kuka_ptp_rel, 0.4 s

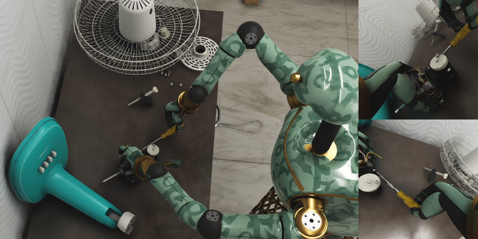R joints 132 26 27 109 93 42 -61, 424 -168 52, -9 34 -93, 68 -66 -31, 10, tips 13 26 105, 17 49 106, 3 50 105. L joints 92 10 72 62 92 29 -171, 531 -37 49, 13 -11 -99, -68 72 -17, 71, tips 3 1 103, 19 -84 106, 4 -81 105. Torso joints 569. Camera 373 714 1615, 2 -50 -86, -100 -9 3

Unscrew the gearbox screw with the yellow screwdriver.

R: PTP_REL {A1 -15.78, A2 11.21, A3 14.68, A4 -24.27, A5 30.48, A6 14.72, A7 -38.82}
R: GRIP(0.5)
L: GRIP(55.9)
